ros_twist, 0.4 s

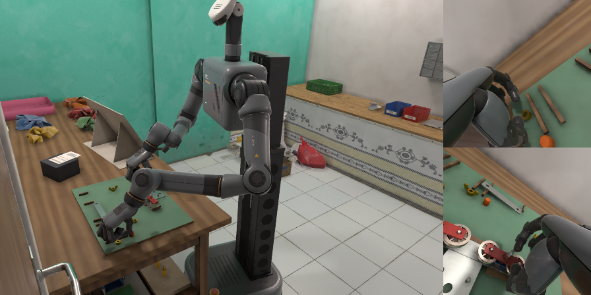R 438 -27 837, -1 3 -100, 100 10 -1, 10, tips 17 27 108, 25 62 109, 6 44 66, -13 42 59. L 554 287 815, 0 0 -100, -97 -24 0, 11, tips 17 -27 108, 26 -66 109, 6 -44 75, -13 -40 67. Base. Camera 569 1180 1511, -35 -85 -40, -93 37 3

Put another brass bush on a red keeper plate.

right_twist: {linear: {x: -0.024, y: -0.101, z: 0.039}, angular: {x: -0.02, y: -0.02, z: 0.64}}
right_gripper: {position: 0.012}
right_thumb: {thumb_x: 0.000, thumb_y: 0.003, thumb_z: 0.000}
right_index: {index_x: 0.000, index_y: 0.000, index_z: 0.000}
right_middle: {middle_x: 0.000, middle_y: -0.002, middle_z: 0.012}
right_ring: {ring_x: 0.000, ring_y: -0.001, ring_z: 0.009}
left_twist: {linear: {x: 0.000, y: -0.001, z: -0.002}, angular: {x: 0.00, y: 0.00, z: 0.00}}
left_gripper: {position: 0.011}
left_thumb: {thumb_x: 0.000, thumb_y: 0.000, thumb_z: 0.000}
left_index: {index_x: 0.000, index_y: 0.000, index_z: 0.000}
left_middle: {middle_x: 0.000, middle_y: 0.000, middle_z: 0.000}
left_ring: {ring_x: 0.000, ring_y: 0.000, ring_z: 0.000}
cmd_vel: {linear: {x: 0.000, y: 0.000}, angular: {z: 0.000}}
